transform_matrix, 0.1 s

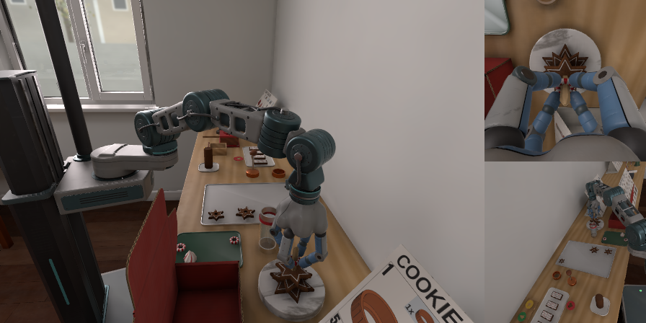R 461 -535 110, 0 0 -100, 49 -87 0, 23, tips 0 -22 157, 21 0 157, 0 21 157, -21 0 157. Base. Camera 190 -887 540, 33 85 -42, 94 -35 2
matrix: 0.873 0.488 -0.002 0.461 0.488 -0.873 0.003 -0.535 0.000 -0.004 -1.000 0.110; gripper: 0.023; thumb: 0.000 -0.022 0.157; index: 0.021 0.000 0.157; middle: 0.000 0.021 0.157; ring: -0.021 0.000 0.157
base: 0.000 0.000 0.000

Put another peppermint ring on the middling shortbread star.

matrix: 0.873 0.488 -0.001 0.462 0.488 -0.873 -0.001 -0.535 -0.001 0.000 -1.000 0.093; gripper: 0.009; thumb: 0.000 -0.020 0.156; index: 0.017 0.000 0.155; middle: 0.000 0.017 0.155; ring: -0.018 0.000 0.155
